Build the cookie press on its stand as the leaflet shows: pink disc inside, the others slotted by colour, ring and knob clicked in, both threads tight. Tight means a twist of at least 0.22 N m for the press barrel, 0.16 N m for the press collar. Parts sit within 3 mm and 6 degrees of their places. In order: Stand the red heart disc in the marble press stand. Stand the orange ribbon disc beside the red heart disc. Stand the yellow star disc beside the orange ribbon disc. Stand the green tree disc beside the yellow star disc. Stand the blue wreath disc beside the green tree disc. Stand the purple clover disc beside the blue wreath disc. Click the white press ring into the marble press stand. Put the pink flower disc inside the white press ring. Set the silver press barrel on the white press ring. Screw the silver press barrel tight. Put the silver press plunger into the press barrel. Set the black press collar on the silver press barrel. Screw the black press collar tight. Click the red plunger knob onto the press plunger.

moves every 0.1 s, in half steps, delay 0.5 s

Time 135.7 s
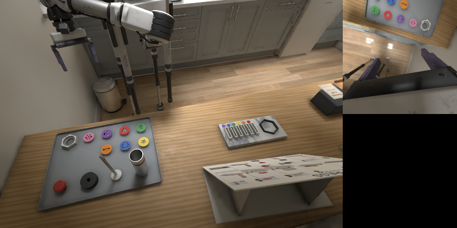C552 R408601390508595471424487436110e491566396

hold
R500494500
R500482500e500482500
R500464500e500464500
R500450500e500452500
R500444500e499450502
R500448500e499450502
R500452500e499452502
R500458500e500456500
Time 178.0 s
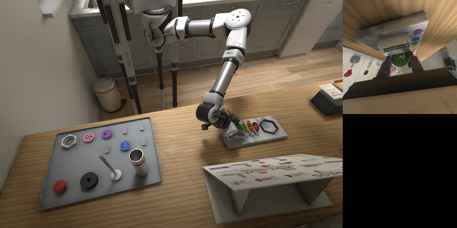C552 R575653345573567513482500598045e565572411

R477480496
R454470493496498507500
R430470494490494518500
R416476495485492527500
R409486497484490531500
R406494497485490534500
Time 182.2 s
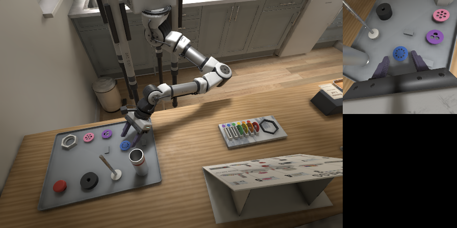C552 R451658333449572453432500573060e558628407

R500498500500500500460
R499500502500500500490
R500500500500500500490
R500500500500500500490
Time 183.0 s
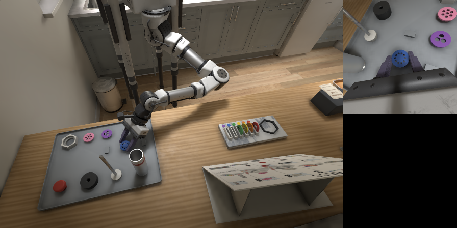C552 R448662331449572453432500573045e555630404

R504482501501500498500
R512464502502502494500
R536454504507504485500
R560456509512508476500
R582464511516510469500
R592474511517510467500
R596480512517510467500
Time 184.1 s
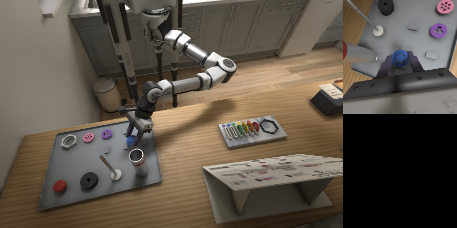C552 R459652332459582460436505577045e560614402

R602488512517510467500e507452514
R601490513517510467500
R602492512517508467500
R600494511518508466500
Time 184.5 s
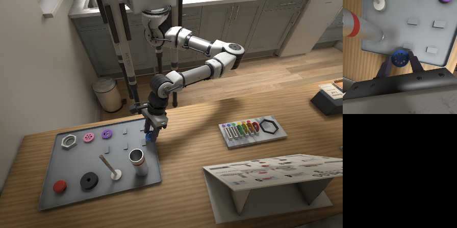C552 R479648335477594473443510582045e565599405

R600492511518510466500
R600492511517510467500
R602492512517510467500
R602494512517510467500
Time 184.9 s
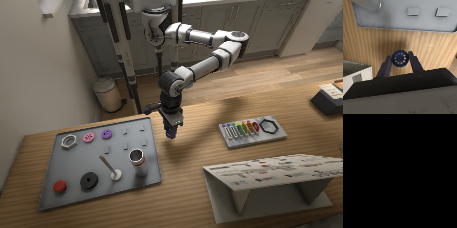C552 R500645337498599486452512587045e566588409

R600494511515510466500e495472509
R600496511515510466500
R600498511517510467500
R599500509517510467500
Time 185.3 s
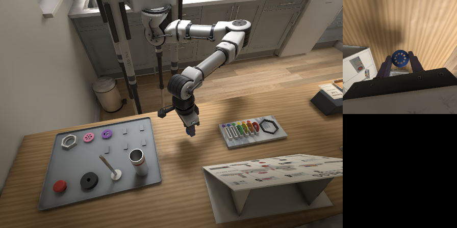C552 R521644339521598497461511591045e566579411

R596506510517510467500
R585512508514508470500
R569516505512508473500
R546516504508506481500
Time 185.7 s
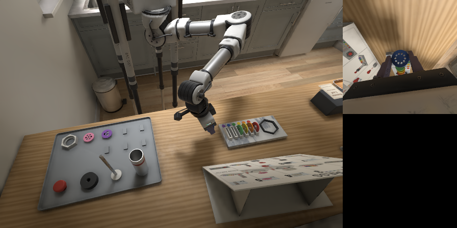C552 R542643342543590506470508595045e566573413

R529514503506504487500
R514508502
hold
hold
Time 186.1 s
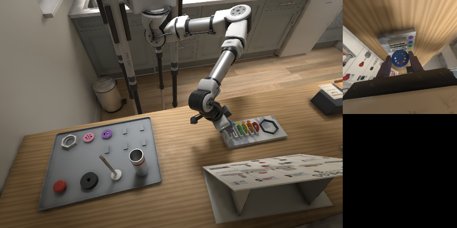C552 R562644344563577512478503597045e564569413

hold
R499512502
R499522502500500503500
R498526499
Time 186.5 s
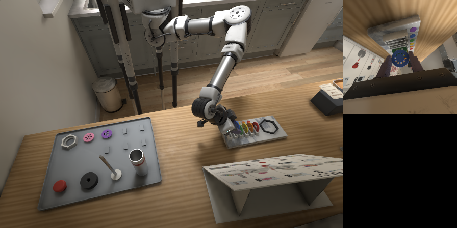C552 R569647344571569514481500598045e564569411

R500524500
R500520500
R500514500
R500508500
hold
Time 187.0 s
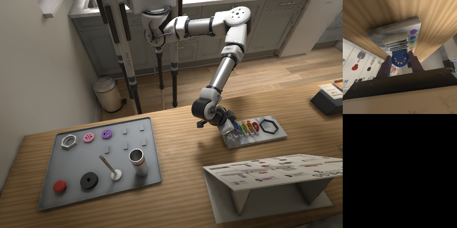C552 R569649345570570514481500598045e564570411

hold
R500502500500500500515
hold
hold
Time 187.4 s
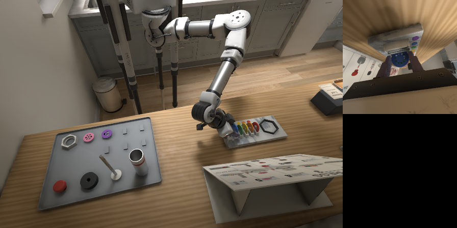C552 R569653344570570514481500598045e564573410

hold
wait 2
R491492498
R477476496e498494499
R450466495498500509500
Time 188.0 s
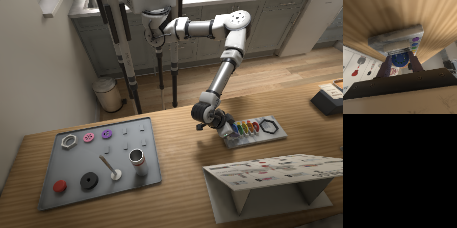C552 R569653344570570513481500598045e564573410

R422468497493498521500
R399474502489494529500
R388484506486494535500
R383494507487494538500
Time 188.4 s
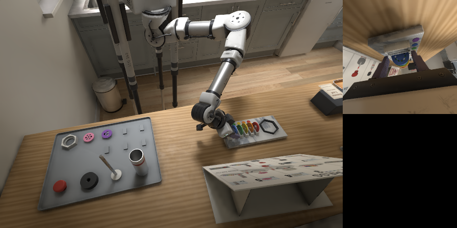C552 R568653344570570514481500598060e564573410

R381498508487494538500
R380500510487492538500
R380502510487492538500e507542495
R380502510488494539500
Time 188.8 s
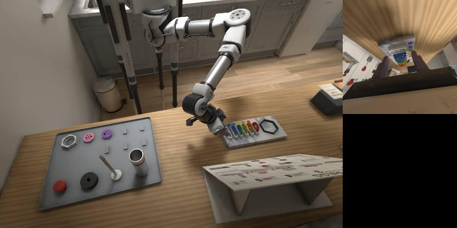C552 R554647344561579511479502598060e564571410

R380504510488494539500
R380504510487494538500
R379504508487494538500
R380504507487494538500
